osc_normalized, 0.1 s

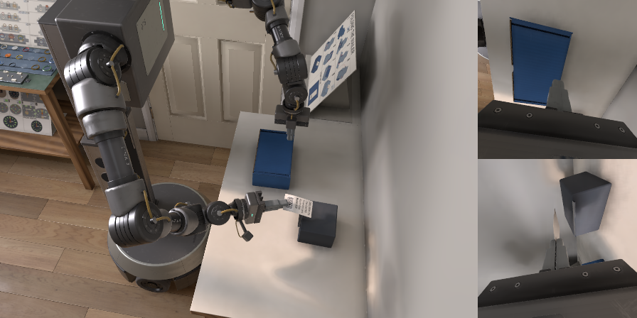R 565 -267 125, 92 38 -10, -10 0 -99, 0. L 563 3 148, 3 0 -100, 100 -2 3, 0. Base. Camera 542 -981 1156, -10 64 -76, 99 16 0

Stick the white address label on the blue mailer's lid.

[0.000, 0.000, 0.000, 0.000, 0.000, 0.000, 1.00, 0.000, 0.000, 0.000, 0.000, 0.000, 0.000, 0.99, 0.000, 0.000, 0.000]
